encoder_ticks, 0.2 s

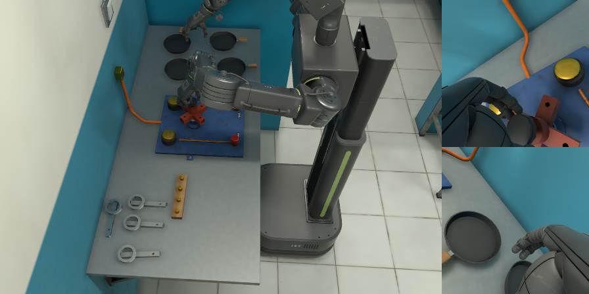R joints 110 82 -125 105 81 -38 12, 502 -394 117, 0 0 -100, 97 26 0, 68, tips 13 -1 105, 20 80 105, 5 80 105, -8 34 55, -18 33 50. L joints 110 11 -120 101 83 -66 105, 483 -9 131, -27 -7 -96, -93 -25 28, 39, tips 13 -13 105, 20 -65 106, 5 -66 105, -8 -34 56, -18 -33 50. Torso joints 718. Base. Camera 321 1041 1279, 3 -59 -81, -100 -5 0
3300,2981,625,3245,2969,1618,2187,68,13,-1,105,20,80,105,5,80,105,-8,34,55,-18,33,50,3301,2179,685,3197,2998,1297,3247,39,13,-13,105,20,-65,106,5,-66,105,-8,-34,56,-18,-33,50,718,0,0,2048

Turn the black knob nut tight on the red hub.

3300,2982,625,3245,2969,1619,2187,68,13,-1,104,20,80,105,5,79,105,-8,34,55,-17,33,51,3304,2122,676,3145,3091,1202,3543,39,13,-13,105,20,-65,106,5,-66,105,-8,-34,56,-18,-33,50,718,0,0,2048
